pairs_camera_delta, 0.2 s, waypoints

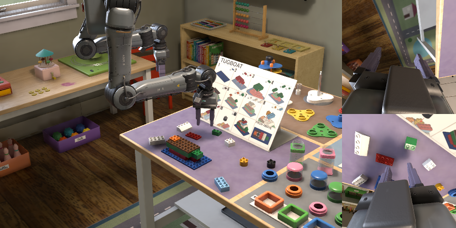R 142 33 1926, 3 90 43, 98 6 -20, 45. L -51 -205 2292, 4 90 44, 17 43 -89, 94. Base. Camera 952, -3 -90 -44

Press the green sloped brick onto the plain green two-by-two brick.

R: position x=+29 y=+1 z=+24 rotation rx=+0.6 ry=+11.6 rz=+5.3 | L: position x=+0 y=+1 z=+0 rotation rx=-0.1 ry=+0.0 rz=+0.0 | base forward=+0 left=+0 turn_left=+0.0
